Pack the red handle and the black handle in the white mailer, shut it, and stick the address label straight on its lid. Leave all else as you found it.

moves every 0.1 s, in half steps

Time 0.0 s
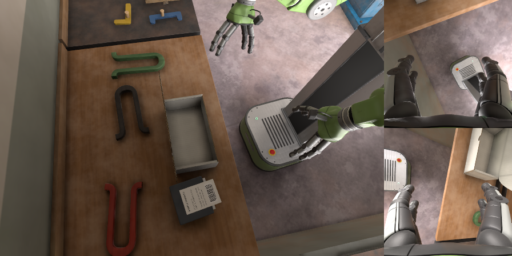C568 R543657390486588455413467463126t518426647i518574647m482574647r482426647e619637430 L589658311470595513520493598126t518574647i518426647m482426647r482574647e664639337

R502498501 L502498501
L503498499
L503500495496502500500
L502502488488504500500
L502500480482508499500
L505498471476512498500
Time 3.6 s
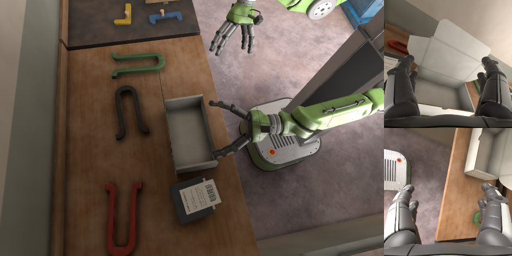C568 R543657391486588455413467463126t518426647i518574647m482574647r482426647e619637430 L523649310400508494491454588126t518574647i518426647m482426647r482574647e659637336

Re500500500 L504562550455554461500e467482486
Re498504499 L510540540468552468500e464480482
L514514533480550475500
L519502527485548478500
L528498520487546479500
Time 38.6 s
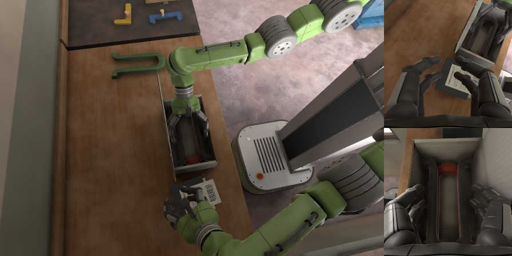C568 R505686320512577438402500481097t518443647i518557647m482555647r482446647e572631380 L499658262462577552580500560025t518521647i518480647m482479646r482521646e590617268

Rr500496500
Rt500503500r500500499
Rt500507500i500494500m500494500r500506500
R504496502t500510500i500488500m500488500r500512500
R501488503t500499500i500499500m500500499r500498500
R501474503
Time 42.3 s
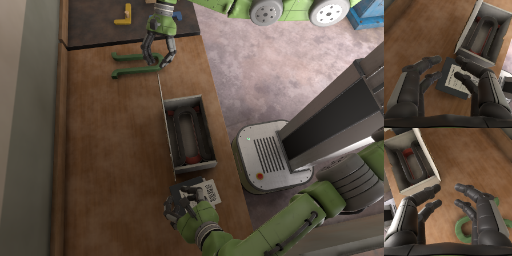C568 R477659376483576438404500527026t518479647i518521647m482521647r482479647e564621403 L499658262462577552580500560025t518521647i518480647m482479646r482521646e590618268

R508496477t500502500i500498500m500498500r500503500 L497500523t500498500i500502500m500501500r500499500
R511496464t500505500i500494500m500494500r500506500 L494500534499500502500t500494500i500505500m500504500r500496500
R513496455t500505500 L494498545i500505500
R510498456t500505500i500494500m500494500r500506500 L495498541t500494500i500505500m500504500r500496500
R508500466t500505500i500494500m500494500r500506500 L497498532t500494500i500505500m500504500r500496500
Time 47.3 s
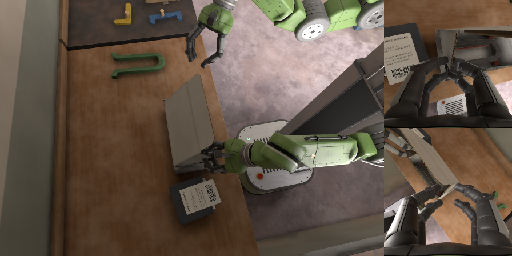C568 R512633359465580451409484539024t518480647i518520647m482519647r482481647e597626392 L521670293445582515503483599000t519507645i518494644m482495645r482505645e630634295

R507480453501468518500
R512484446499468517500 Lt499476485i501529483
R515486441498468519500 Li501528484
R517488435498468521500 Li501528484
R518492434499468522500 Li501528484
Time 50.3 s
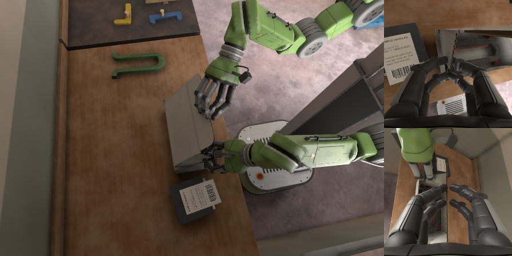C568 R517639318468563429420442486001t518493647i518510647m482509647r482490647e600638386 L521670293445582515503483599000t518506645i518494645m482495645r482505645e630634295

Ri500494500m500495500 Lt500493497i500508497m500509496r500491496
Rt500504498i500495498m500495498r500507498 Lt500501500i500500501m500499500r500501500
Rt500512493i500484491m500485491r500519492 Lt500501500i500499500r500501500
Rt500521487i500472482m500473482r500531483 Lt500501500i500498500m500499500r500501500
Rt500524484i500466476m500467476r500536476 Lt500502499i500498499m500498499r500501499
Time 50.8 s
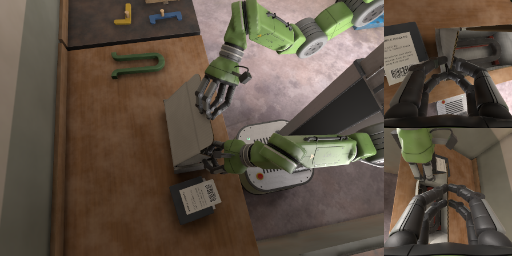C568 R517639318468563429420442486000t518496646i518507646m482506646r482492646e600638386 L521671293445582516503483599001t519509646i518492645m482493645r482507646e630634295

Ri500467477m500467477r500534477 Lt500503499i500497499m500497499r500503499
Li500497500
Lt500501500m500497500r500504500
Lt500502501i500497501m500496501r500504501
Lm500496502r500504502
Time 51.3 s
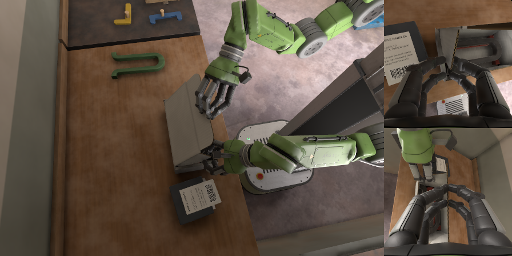C568 R517638318468563429420442486000t518497645i518506646m482506646r482493646e600638386 L521671293446583516503483599007t519512645i518488645m482490645r482511645e630634295

Lt500502501i500497501
Lt500502501i500498501m500498501r500502501
hold
L504498502m500499500
L514488502501502494500
L525476502499504487500m500499500
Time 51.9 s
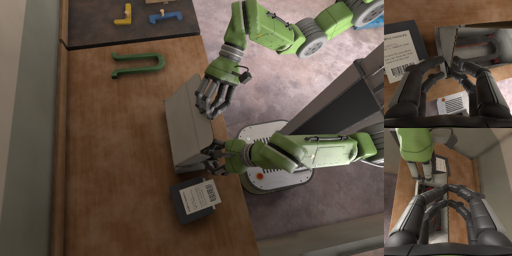C568 R517638318468563429420442486000t518497645i518506646m482506646r482493646e600638386 L523670293448584516504483598013t519515647i518485646m482486646r482514646e630634295

L535466493500504480500
L537462479500504480500
R504500502498500504500 L515468450502504486500
R506502502498500510500 L483478428506502492500
R506504501497500518500 L447488425509500495500
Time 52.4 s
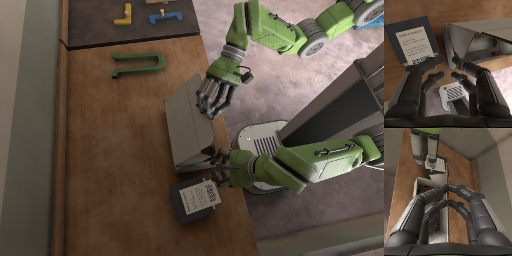C568 R517639318465560428423438486000t518497645i518506646m482506646r482493646e601639386 L525662282459589520504480598013t519515647i518485646m482485646r482514646e624627292

R508506501495500526500 L424498435510500498500
R510508502494500528500 L408504452512498498500
R510508502494500528500 L400508468512498498500
R508508501494500528500r500533478 L398510489512498498500
R508508501494500528500 L401516508511498500500
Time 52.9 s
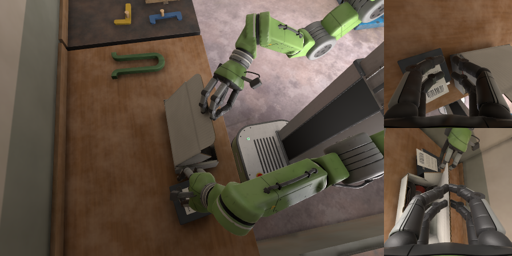C568 R519640318451546426440420490000t518497645i518507646m482506646r482493645e613645390 L499665273462588530503468595013t519515647i518485646m482485646r482514646e598620281

R508508501495500526500t500522486 L412528532511498500500
R508506501497500523500t500522486 L424538550511498500500
R506504502497500516500 L438544567511498500500
R504502502497500512500t500519488i500470480m500470480r500530481 L448548580510498502500
Rt500512493i500479488m500478488r500522489 L460546592508498501500
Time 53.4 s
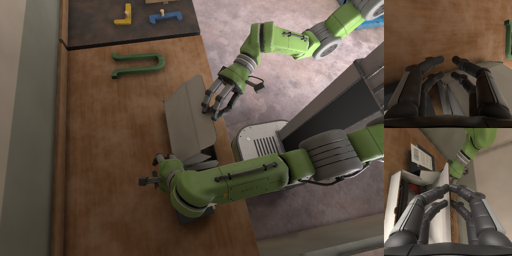C568 R520641319444536425453412493000t518497645i518507646m482506646r482493645e620648393 L481676289464584539501458591013t519515647i518485646m482485646r482514646e580616281

Rt500505497i500489494m500487494r500513495 L471542598506498501500
Rt500498499i500499498m500496498r500504499 L484536598504498502500
R504502500500500504500i500499499 L495530592
R509508499498500514500i500498499 L506522566
R514516502496498524500t500504498i500491496m500488495r500510496 L511514540
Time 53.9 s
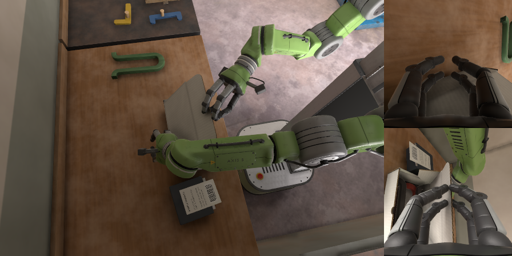C568 R520642319442531425459409493000t518495644i518510646m482509647r482493646e622649394 L479684310463584541501456590013t519515647i518485646m482485646r482514646e578618291

R517522501495498533500t500514493i500477488m500475486r500522488 L512506518502500501500
R517526501493500536500t500521487i500466477m500464476r500533478
R515532500492500538500t500516490i500469480m500468479r500531480 L503500499
R513534501494500539500t500508495i500478488m500477487r500523488 L503500499499500502500
R509538499495500537500t500501499i500488494m500486493r500513494e514508508 L503500499499500506500e511520500
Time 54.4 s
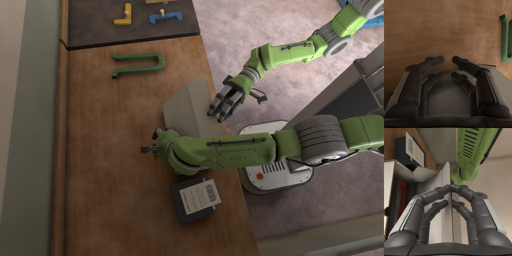C568 R524648319437507423491400499000t518500642i518510646m482507647r482493645e633652399 L480684311462583541501456590013t519515647i518485646m482485646r482514646e579619292

R504542500496502535500t500494502i500498499m500495498r500504499e507500503 L504498500499500508500e516524503
R500544500495502533500e504496502 L504498500499500508500r500501500e519520502
R494546499496502531500 L504500502498500510500
R487544499495502526500t500508496i500483492m500479490r500514493 L504500502498500510500
R482542497496502520500t500518490i500470483m500466480r500525484 L504502500498500510500
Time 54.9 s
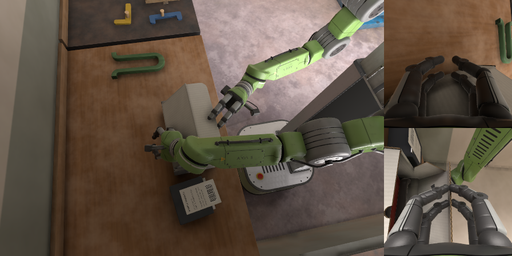C568 R524657319437487423516401503000t518496643i518509645m482511648r482497645e633654399 L480683311455580540504457590013t519515647i518485646m482485646r482515646e584625292

R483532499498502514500t500521487i500467479m500461474r500530479 L504502502499502508500
R487522501499502508500t500514492i500477487m500469482r500522486 L504502502499502506500
R493512501498500504500t500507497i500486494m500478490r500514493
Rt500515492i500476486m500468482r500523485e496510498 L506502502499500502500e502500501
Rt500520488i500469480m500462476r500530479e500508500 Lr500500501e504502502
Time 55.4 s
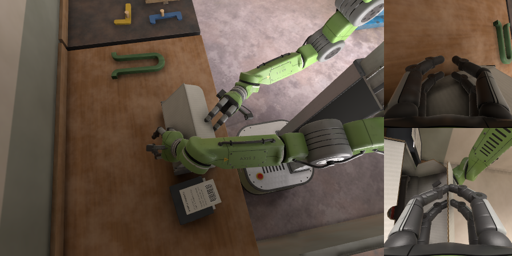C568 R522661319438480424525403505000t518497643i518507645m482510647r482497645e629656397 L479683311452578540507458591013t519515647i518485646m482485646r482515646e586626292

hold
Rt500520488i500468480
hold
Rm500463476r500529479
R497504501t500511494i500479488m500474485r500519488 L504504500499500502500
R495506502500498496500t500492501i500500498m500496496r500497498 L503502497498498504500r500500499
R491508501t500481503i500516502m500513500r500480502 L503502497498498506500
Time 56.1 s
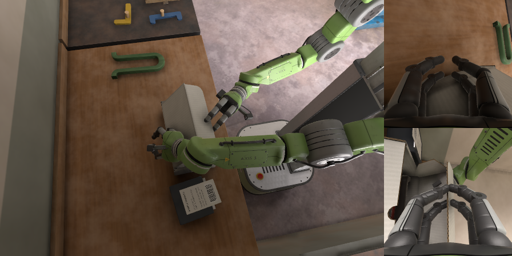C568 R521661319439481423524403505000t518496644i518507645m482511646r482496644e629657397 L479683311450578539506458591013t519515647i518485646m482485646r482516647e587627292

R489508500500496496500t500480503i500518502m500516500r500477502 L503502497497496507500
R491508501501496494500t500485502m500514500 L502500494499496508500
R493506501502498490500i500508501m500507499r500492501 L502500494499498508500
R498506499505498483500t500498500i500503500 L503502497499498508500
R501504498506498476500m500499499
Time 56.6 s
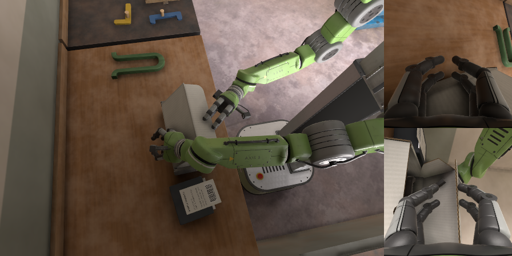C568 R520663319439487421517401504036t518475647i518527647m482531646r482474647e628657396 L479682310445575536506461592013t519515647i518485646m482485646r482516646e590629293

R503504499506500472500m500497500r500501500 L504500500500500504500
R502506501506500470500m500494500 L504500502500500504500
R504508500507500468500i500498500m500491500 L504500502499500506500
R506510501507500464500m500489499 L504500500498500510500
R508510501508500462500m500487499 L504500500500498511500
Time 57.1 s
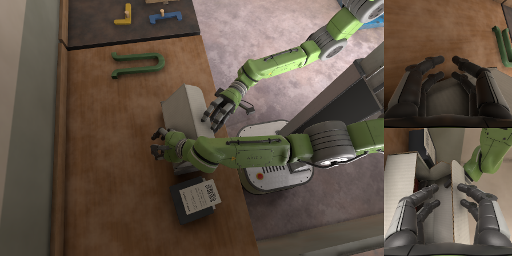C568 R521665319439508421490401498035t518475647i518526647m482534647r482475647e630654397 L479682310443574536508462592013t519515647i518485646m482485646r482515646e592631293

R508510501508500460500m500486499 L504500500499498513500
R509514499508500460500m500484498 L506500501498500514500
R509516499508500460500m500484498 L506500502497500518500
R510518502509500458500m500484498 L506500502496500520500
R510520502510498461500m500486498 L506498501495500522500r500500501
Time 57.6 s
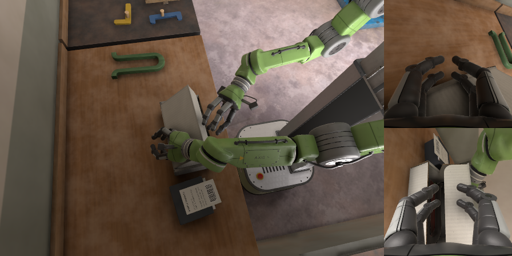C568 R524668320445533423457410492034t518475647i518525647m482523646r482475647e629650397 L479681310433566534513465593013t519515647i518485646m482485646r482515646e598635294

R512522503508498466500 L506498501495500526500
R513524501506500472500 L507498503495500531500
R513530501505500478500m500501501 L509498504494500534500
R513534499504498485500m500504501 L510496502492500538500
R513534501m500507502 L510498502493500536500
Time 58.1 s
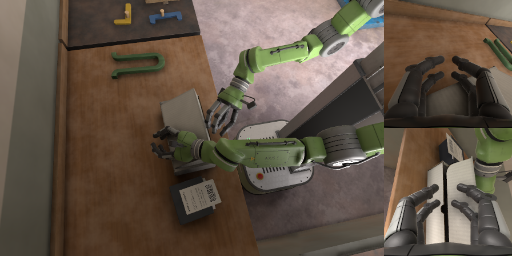C568 R527676320455548425438423488034t518475647i518525647m482514644r482475647e627648396 L480678310418548531521475594013t519515647i518485646m482485646r482515647e608642295

R513526501m500509502 L510500502494498534500
R519504502m500511503 L510500502496498535500r500500499
R525480502m500510502 L512504503495500537500
R518454503499500497500 L515510504494500539500
R507438503500502496500t500503500i500497500m500497500r500503500 L512500503495498537500
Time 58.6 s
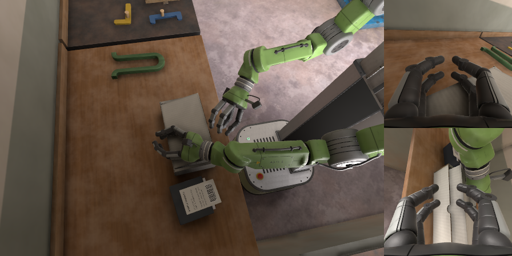C568 R532674321456549425437424487034t518475647i518525647m482526647r482475647e631647397 L481677310408525529527488596013t519515647i518485646m482485646r482514646e615649295

R498444506498508490500t500505500i500495500m500494500r500505500 L512500503497498533500
R492462508495514482500t500505500i500495500r500505500 L510502502496500529500r500501501
R488480512493520475500t500505500i500495500m500494500r500505500 L509502504496500524500
R487492514492522473500t500505500i500495500m500494500r500505500 L509500499498500521500
R485498515492524473500t500505500i500495500m500494500r500505500 L508490497499500513500
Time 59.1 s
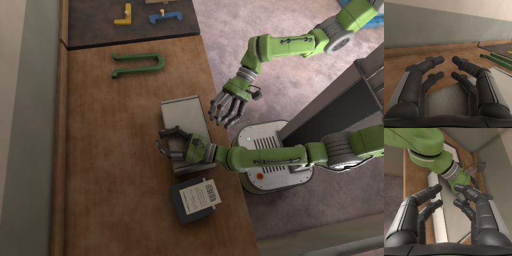C568 R529665324454553429424435501020t518482647i518519647m482518647r482482647e629644397 L482675311404505529528498596013t519515647i518485646m482485646r482515647e617655296

R484500517493524471500t500505500i500495500m500494500r500505500 L510478491498500506500t500503500i500497500m500498500r500504500
R483498519493524471500t500505500i500495500m500494500r500505500 L520470485490502502500t500507500i500493500m500492500r500508500
R485498520493524471500t500505500i500495500m500494500r500505500 L530468476481504498500m500493500r500507500
R484498522493524471500t500505500i500495500m500494500r500505500 L538476473472504494500r500504500
R482498523493524471500t500505500i500494500m500494500r500506500 L539484475465504491500
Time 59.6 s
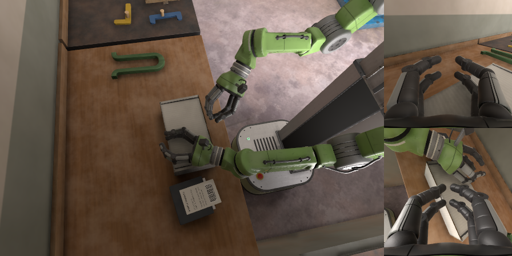C568 R524666329455561435412459523005t518490647i518511647m482509647r482489647e624642395 L488670306405510529530511595026t519521647i518479646m482478646r482522647e624655295

R479500524491524470500t500505500i500494500m500495500r500506500 L533492479463504491500
R478502525490524472500t500504500i500494500r500506500 L525492482464504489500
R476500525492524473500t500506497i500491496m500489495r500510496 L522492485464504489500
R476500526493524471500t500515492i500479488m500478488r500521488 L521492487463504491500
R475500528493524471500t500509496i500488494m500487494r500512494 L520492489463506491500
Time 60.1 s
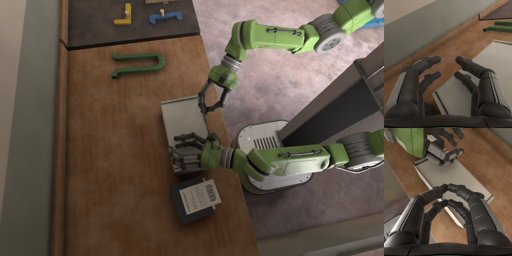C568 R518666336458568439412486545000t518495646i518506647m482505647r482494647e617639393 L495669301408529526536539584027t519522647i518478646m482478646r482522647e629653295

R474500530493524471500t500504499i500495498m500494498r500505498 L519492491463506491500
R473502532493524471500m500495497 L518492493464504489500
R471500531493524471500t500503498 L518492495464504489500
R471502533493524471500i500495497m500495497r500505497 L520494493463504491500
R470502535493526471500 L523494492463504491500
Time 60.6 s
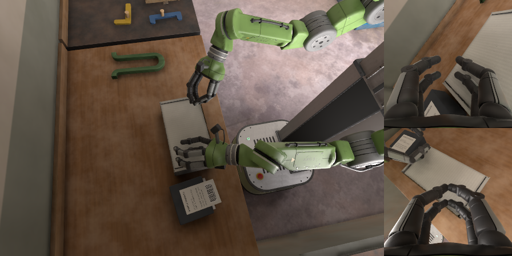C568 R510667344465574442424513564000t518494647i518507647m482506647r482494647e607636391 L500667298412545518544562565027t519522647i518478646m482478646r482522647e630652295

R469500537493526471500 L530496491464504489500
R469500537492524473500i500495498 L533496490463504491500
R468500539492524473500 L538498488463504491500
R466500540493524471500r500504498 L542498488463504491500
R465498541493524471500i500495498 L548500486464504489500e527504503
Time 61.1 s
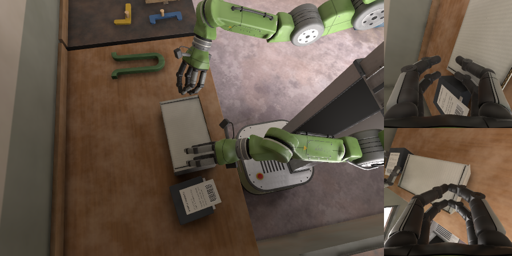C568 R502668353472578444444535576000t518495646i518507646m482506647r482493646e595630392 L508667295417555505552575542027t519522647i518478646m482478646r482522647e636651296

R463498545493524471500t500503499 L554502482462504488500e532504503
R461498544492524473500 L559504480464504489500e540500502
R462496543492524473500m500496498 L559504480467502490500e544498499
R471498538494520478500i500496498 L546504485475502493500
R479496528496514483500t500502498 L527502492486500496500
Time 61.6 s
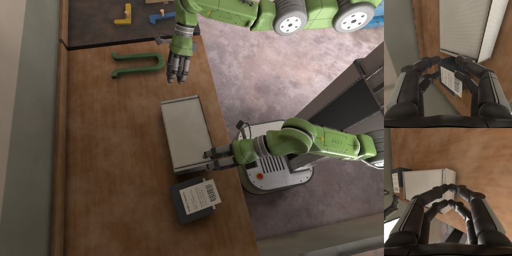C568 R491668366481580443475553581000t518494646i518507646m482506646r482493646e580623396 L523668290422562487560579513027t519522647i518478646m482478646r482522647e646651296

R489498515 L512500497494500498500
hold
Rr500504498 L503500499
hold
hold
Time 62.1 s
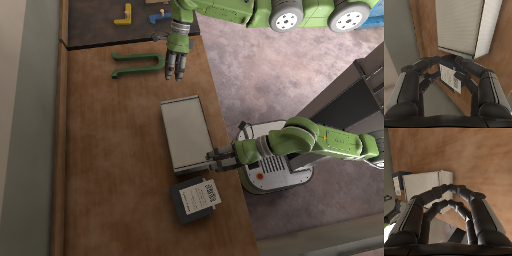C568 R490668368483580443480554582000t518494646i518507646m482506646r482493646e578622397 L524668289423562486561578511027t519522647i518478646m482478646r482522647e647651296

hold
R503498499 L501500498
R503498497
hold
hold
hold
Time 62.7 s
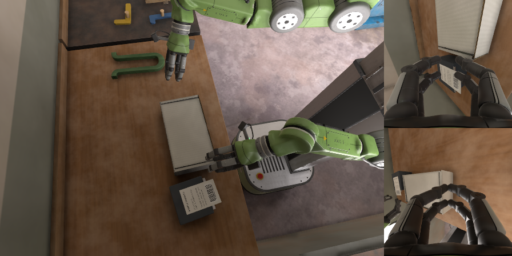C568 R490667367483580443479554582000t518494646i518507646m482506646r482493646e578622397 L524669289423562486561578511027t519522647i518478646m482478646r482522647e647651296

Rr500503498 B500499505
B500498519
Rm500497498 B500496536
B500494547
B501494546
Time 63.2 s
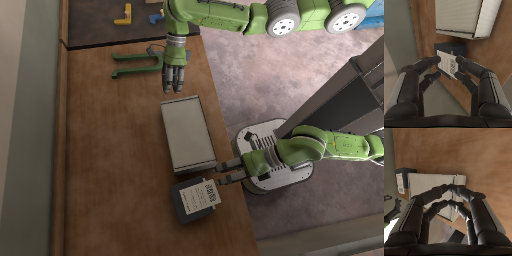C568 R489667352489580441471554579000t518494646i518507646m482506646r482493645e574622392 L531669277425562478560578518027t519522647i518478646m482478646r482522647e651651298

R502498501 B501496535
B500498517
hold
hold
L502512501 B500500500
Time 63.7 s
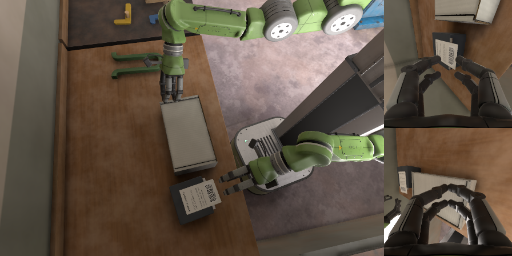C568 R488667345492580441467554577000t518494646i518507646m482506646r482493645e571622388 L534668273426562474559578521027t519522647i518478646m482478646r482522647e654651299

L498528499499502502500
L490542496
L482546495499502502500
Rt500502499 L474538493
L469524490t500497500i500502500m500503500r500496500
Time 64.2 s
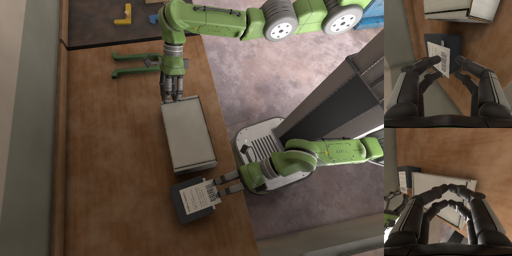C568 R488667345492580441467554577000t518494646i518507646m482506646r482493645e570622388 L530678272425561475558579519027t519522647i518478646m482478646r482522647e652652299

L471510489t500495500i500505500m500505500r500494500
L481502493t500495500r500494500
L492500497t500495500i500505500m500505500r500494499
Lt500495500i500505500m500505500r500494499
Lt500495500i500505500m500505500r500494500
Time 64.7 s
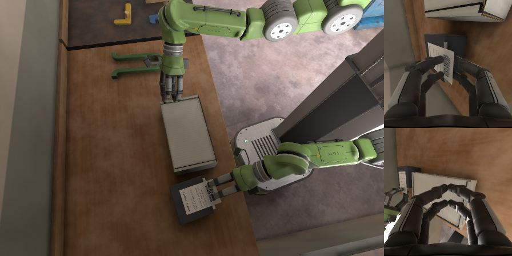C568 R488667345492580441467554577000t518494646i518507646m482506646r482493645e571622388 L525680270425561475558579519012t519513647i518485646m482485647r482513646e648653298

Lt500495500i500505500m500505500
Lt500495500i500505500m500505500r500495500
L500498500t500495500i500505500m500505500r500495500
Lt500495500i500505500m500505500r500495500
Lt500496500i500502500m500505500r500496500
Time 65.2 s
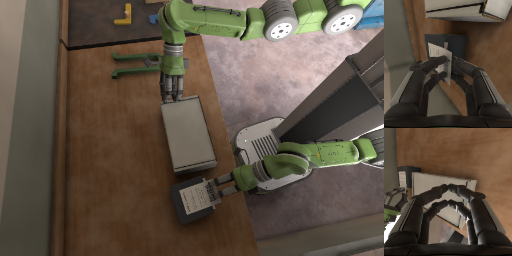C568 R488667345492580441467554577000t518494646i518507646m482506646r482493645e571622388 L525680270425561475558579519000t519507647i518491647m482491647r482507647e647653298

Lt500495498i500507497m500507497r500493497
L503500499t500486492i500521489m500520489r500480488
L506498502t500478486i500532479m500532479r500469479
L512496503t500477485i500534477m500534477r500467477
Rr500504499 L522490507r500469478
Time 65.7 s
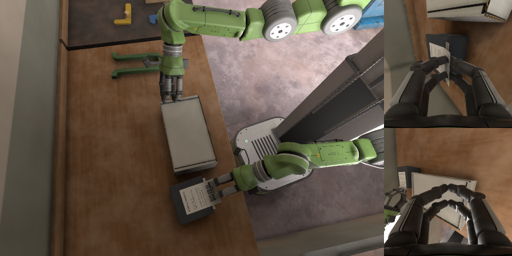C568 R488668345492580441467554577000t518494646i518507646m482506646r482493645e571622388 L525679270425561475558579519000t519503645i518493646m482493646r482504645e648652298

Rm500496499 L534480510t500479487r500469479
L534464510
L524450508i500534477r500471480
L512440503
L502432501
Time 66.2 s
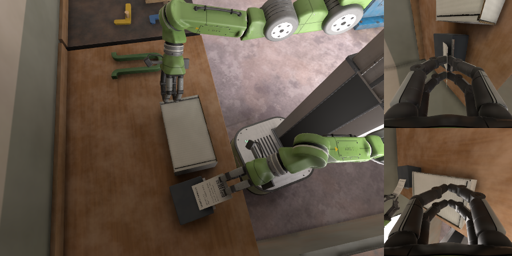C568 R489667345492580441467554577000t518494646i518507646m482506646r482493646e571622388 L531667272425561475558579519000t519503645i518493646m482493646r482503645e652651299

L491426504
L480432513
L471456538500502500500
L464482565500504500500
L462496580500506500500
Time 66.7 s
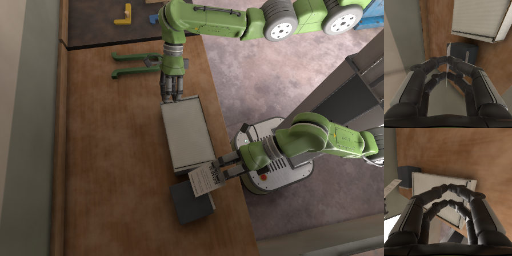C568 R488667345492580441467554577000t518494646i518507646m482506646r482493646e571622388 L524656282425561476559579518000t519503645i518493646m482493646r482503645e642649298

L459498583
L460500581502504501500t500480488m500534477r500471481
L460500581502506501500
L462500583500506500500
L461500584500506500500
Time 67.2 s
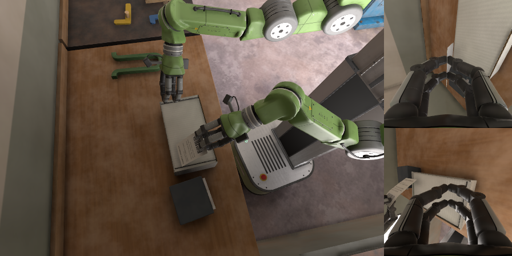C568 R488667345492580441467554577000t518494646i518507646m482506646r482493646e571622388 L514656302424561478559579516000t519503645i518493646m482493646r482503645e631647301

L462500583502506501500
L463500578502506501500
Rm500497498 L469500563
L480498547500504500500
L492498524
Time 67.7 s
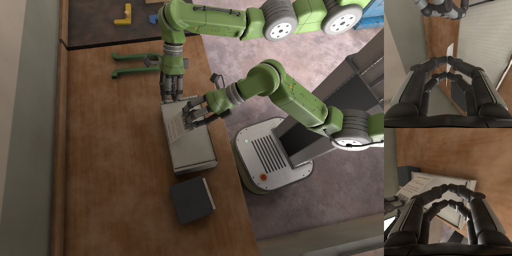C568 R488668345492580441467554577000t518494646i518507646m482506646r482493646e571622388 L504656321423561481560579514000t519503645i518493646m482493646r482503645e621645308

hold
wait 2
Lt500481488m500534476r500472482
hold
hold
L502498497
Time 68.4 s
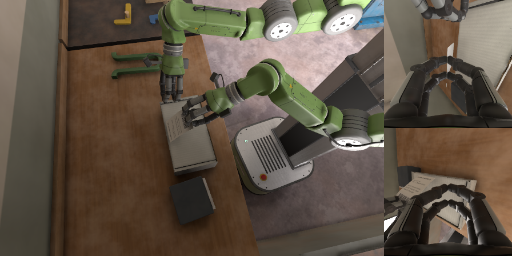C568 R488668345492580441467554577000t518494646i518507646m482506646r482493646e571622388 L504656322423561482560579514000t519503645i518493646m482493646r482503645e620644308

L502498497
hold
hold
R504498486503500492500 L506512499
R507496474503500483500 L510524499
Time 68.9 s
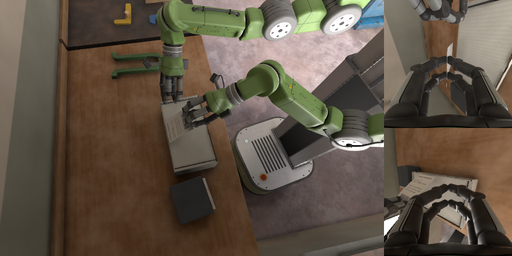C568 R489667344495581441469555578000t518494646i518507646m482506646r482493646e570621387 L504658321423561482560579514000t519503645i518493646m482493646r482503645e621645308

R507494459507500474500 L513530499
R508496453509500468500 L514528500
R507494459507500474500 L519526503
R507496474503500483500 L523524505
L525524506
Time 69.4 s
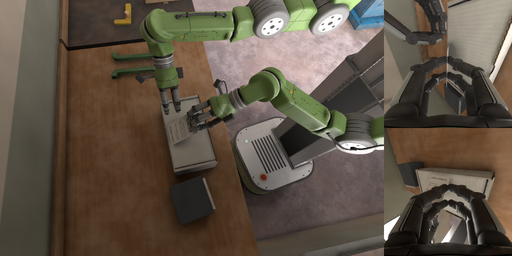C568 R490667334513583445481556581000t518494646i518507646m482506646r482493646e559612382 L508666322423561482560579514000t519503645i518493646m482493646r482503645e626647306

R506496494 L523522505
R510498476 L519526503
R517502451 L515528502i500534476r500472483
R524510432 L512522500
R524518428 L508514498
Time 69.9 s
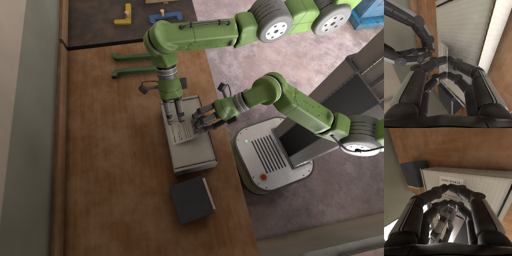C568 R493668326513583445481556581000t518494646i518507646m482506646r482493646e560613378 L512672323423561482560579514000t519503645i518493645m482493646r482503645e630649305

R520530449 L506506499
R512540477
R508540495
R502532501
R502522501
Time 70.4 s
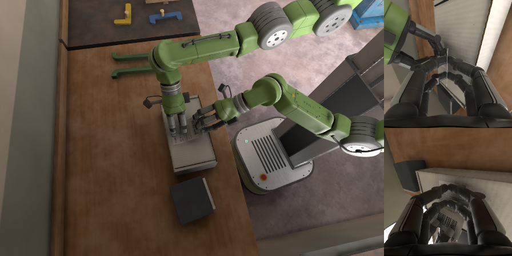C568 R495677319512583445481556580000t518494646i518507646m482504645r482492646e561617375 L512673323423561482560579514000t519503645i518493645m482494646r482504645e631649305

R504516500r500503498 Lt500485492i500527483m500527483r500478488
R504512500r500504498 Lt500495498i500510496m500510496r500492497
R506510499 Lt500501500i500499500m500499500r500501500
Rm500501501 Lt500501500i500499500m500499500
R506508499501500498500i500498500r500505498 Lt500502499i500498499m500498499r500501499
